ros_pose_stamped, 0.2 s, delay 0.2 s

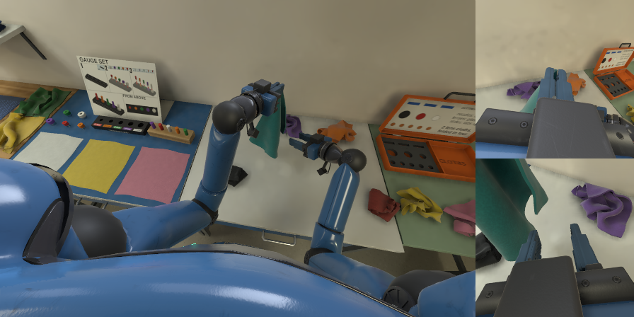R 582 -147 982, 64 61 -46, 69 -73 0, 45. L 572 -27 1211, 84 -49 -21, -49 -87 8, 5. Base. Head 10 58. Camera 98 12 1554, 52 9 -85, 17 -98 0
right_pose: {position: {x: 0.5816, y: -0.1475, z: 0.9823}, orientation: {x: -0.795, y: -0.316, z: -0.481, w: 0.192}}
right_gripper: {position: 0.0448}
left_pose: {position: {x: 0.5725, y: -0.0274, z: 1.2112}, orientation: {x: 0.758, y: -0.171, z: 0.600, w: 0.191}}
left_gripper: {position: 0.0051}
base: {forward: 0.0000, left: 0.0000, turn_left: 0.000}
head: {pan: 0.174, tilt: 1.013}

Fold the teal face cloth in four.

right_pose: {position: {x: 0.5893, y: -0.1227, z: 0.9858}, orientation: {x: -0.807, y: -0.266, z: -0.501, w: 0.166}}
left_pose: {position: {x: 0.5725, y: -0.0273, z: 1.2112}, orientation: {x: 0.757, y: -0.171, z: 0.600, w: 0.191}}
left_gripper: {position: 0.0067}
base: {forward: 0.0000, left: 0.0002, turn_left: 0.000}
head: {pan: 0.176, tilt: 1.013}
